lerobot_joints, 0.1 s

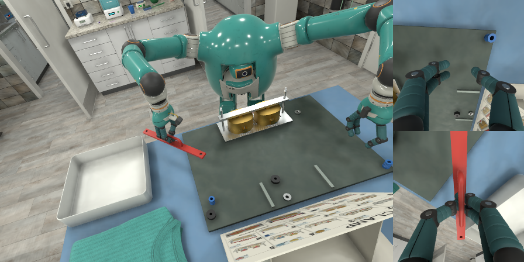R joints 129 64 -95 77 110 -91 62, 587 -235 131, -1 -4 -100, 92 -39 1, 0, tips 0 1 142, 12 1 144, -12 1 144. L joints 133 82 -111 79 -66 83 42, 560 398 105, -1 -1 -100, 92 40 -1, 40, tips 0 33 146, 12 -25 147, -12 -24 147. Torso joints 399. Base. Camera 1095 55 686, -68 -24 -70, -17 97 -18
{"right_j1.pos": 129.3, "right_j2.pos": 63.7, "right_j3.pos": -94.7, "right_j4.pos": 77.4, "right_j5.pos": 110.0, "right_j6.pos": -90.8, "right_j7.pos": 62.1, "right_grip.pos": 0, "right_thumb_x.pos": 0.0, "right_thumb_y.pos": 0.6, "right_thumb_z.pos": 141.9, "right_index_x.pos": 11.5, "right_index_y.pos": 1.3, "right_index_z.pos": 144.2, "right_middle_x.pos": -11.5, "right_middle_y.pos": 1.4, "right_middle_z.pos": 144.2, "left_j1.pos": 133.1, "left_j2.pos": 81.7, "left_j3.pos": -111.2, "left_j4.pos": 78.7, "left_j5.pos": -65.6, "left_j6.pos": 83.5, "left_j7.pos": 41.7, "left_grip.pos": 32, "left_thumb_x.pos": 0.0, "left_thumb_y.pos": 33.1, "left_thumb_z.pos": 145.7, "left_index_x.pos": 11.5, "left_index_y.pos": -24.6, "left_index_z.pos": 146.8, "left_middle_x.pos": -11.5, "left_middle_y.pos": -23.8, "left_middle_z.pos": 146.9, "t1.pos": 399.5, "forward.pos": 0.0, "left.pos": 0.0, "turn_left.pos": 0.0}

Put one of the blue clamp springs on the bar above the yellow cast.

{"right_j1.pos": 129.4, "right_j2.pos": 63.7, "right_j3.pos": -94.6, "right_j4.pos": 77.4, "right_j5.pos": 110.0, "right_j6.pos": -91.0, "right_j7.pos": 62.2, "right_grip.pos": 0, "right_thumb_x.pos": 0.0, "right_thumb_y.pos": 23.5, "right_thumb_z.pos": 125.7, "right_index_x.pos": 11.5, "right_index_y.pos": -17.2, "right_index_z.pos": 133.1, "right_middle_x.pos": -11.5, "right_middle_y.pos": -17.2, "right_middle_z.pos": 133.1, "left_j1.pos": 132.0, "left_j2.pos": 81.0, "left_j3.pos": -110.9, "left_j4.pos": 74.7, "left_j5.pos": -65.5, "left_j6.pos": 84.0, "left_j7.pos": 38.4, "left_grip.pos": 21, "left_thumb_x.pos": 0.0, "left_thumb_y.pos": 23.7, "left_thumb_z.pos": 144.7, "left_index_x.pos": 11.5, "left_index_y.pos": -19.3, "left_index_z.pos": 145.8, "left_middle_x.pos": -11.5, "left_middle_y.pos": -18.4, "left_middle_z.pos": 145.9, "t1.pos": 399.6, "forward.pos": 0.0, "left.pos": 0.0, "turn_left.pos": 0.0}
